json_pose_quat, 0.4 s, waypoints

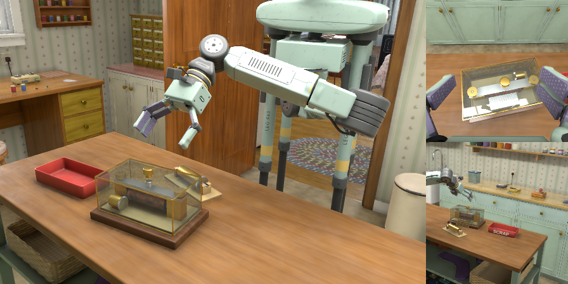R 760 -180 1038, 72 -17 -67, -23 -97 0, 120. Base. Camera 1394 254 1331, -84 -41 -36, -44 90 2
{"arm": {"position": [0.760, -0.180, 1.038], "rotation": [0.045, 0.908, -0.106, 0.403], "gripper": 0.120}, "base": [0.000, 0.000, 0.000]}

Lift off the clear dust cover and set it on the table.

{"arm": {"position": [0.765, -0.193, 1.014], "gripper": 0.080}, "base": [0.000, 0.001, 0.000]}
